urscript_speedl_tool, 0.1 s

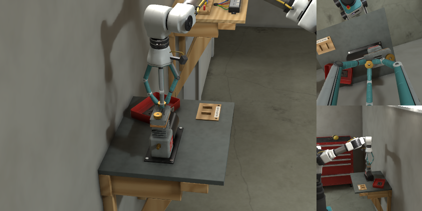R -20 854 1497, 0 100 0, -85 0 -53, 21, tips 0 -17 198, 14 8 199, -15 9 199. Base. Camera 1832, -2 50 87, 100 4 0

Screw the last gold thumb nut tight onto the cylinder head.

speedl(in_tool([0.000, 0.003, 0.000, 0.01, 0.00, 2.24]), a=5)
rq_move(247)
set_thumb([0.000, 0.000, 0.000])
set_index([0.000, 0.000, 0.000])
set_middle([0.000, 0.000, 0.000])
set_base([0.000, 0.000, 0.00])
